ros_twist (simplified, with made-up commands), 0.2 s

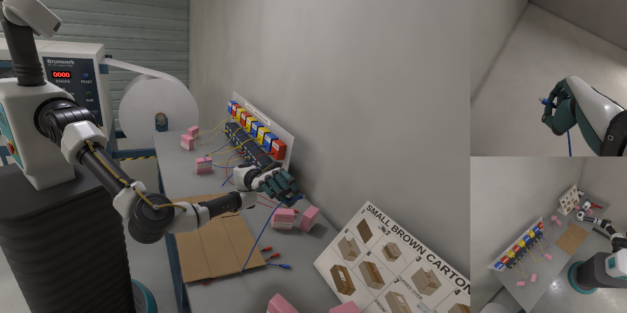R 271 -743 393, -25 -94 -23, -33 -14 93, 0, tips 18 37 105, 19 57 107, 7 44 64, -10 41 58, -20 39 54. Base. Camera -226 -917 764, 71 53 -47, 64 -77 9

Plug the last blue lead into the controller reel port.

twist: {linear: {x: 0.048, y: 0.010, z: 0.235}, angular: {x: -0.12, y: 0.00, z: -0.08}}
gripper: {position: 0.000}
thumb: {thumb_x: 0.000, thumb_y: 0.000, thumb_z: 0.000}
index: {index_x: 0.000, index_y: 0.000, index_z: 0.000}
middle: {middle_x: 0.000, middle_y: 0.000, middle_z: 0.000}
ring: {ring_x: 0.000, ring_y: 0.000, ring_z: 0.000}
little: {little_x: 0.000, little_y: 0.000, little_z: 0.000}
cmd_vel: {linear: {x: 0.000, y: 0.000}, angular: {z: 0.00}}
